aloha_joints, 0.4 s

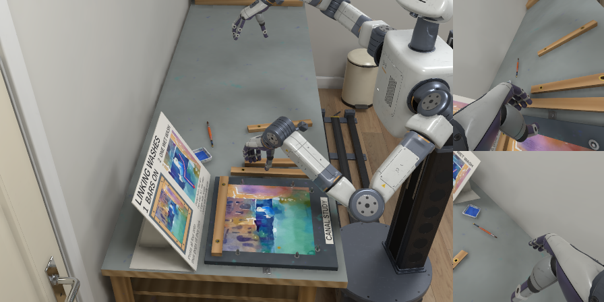R joints 94 79 -66 105 -98 83 -155, 518 -422 1140, 0 0 -100, 100 0 0, 96, tips 15 -12 123, 21 106 124, 4 106 125, -13 107 122, -28 104 102. L joints 44 25 -38 100 62 -83 -20, 545 65 907, 1 1 -100, -40 92 0, 40, tips 15 -19 124, 21 -74 125, 4 -75 125, -13 -75 122, -28 -77 109. Torso joints 676. Base. Camera 788 1311 1934, -8 -79 -61, -99 10 -1
[0.777, 0.444, -0.670, 1.744, 1.084, -1.444, -0.343, 0.42, 0.015, -0.019, 0.124, 0.021, -0.074, 0.125, 0.004, -0.075, 0.125, -0.013, -0.075, 0.122, -0.028, -0.077, 0.109, 1.635, 1.373, -1.150, 1.831, -1.715, 1.453, -2.699, 1.00, 0.015, -0.012, 0.123, 0.021, 0.106, 0.124, 0.004, 0.106, 0.125, -0.013, 0.107, 0.122, -0.028, 0.104, 0.102, 0.676, 0.000, 0.000, 0.000]

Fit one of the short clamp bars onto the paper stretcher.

[0.799, 0.362, -0.756, 1.768, 1.198, -1.507, -0.510, 0.42, 0.015, -0.019, 0.124, 0.021, -0.074, 0.125, 0.004, -0.075, 0.125, -0.013, -0.076, 0.121, -0.028, -0.076, 0.109, 1.634, 1.374, -1.150, 1.831, -1.715, 1.453, -2.699, 1.00, 0.015, -0.012, 0.123, 0.021, 0.106, 0.124, 0.004, 0.106, 0.125, -0.013, 0.107, 0.122, -0.028, 0.104, 0.102, 0.676, 0.000, 0.000, 0.000]
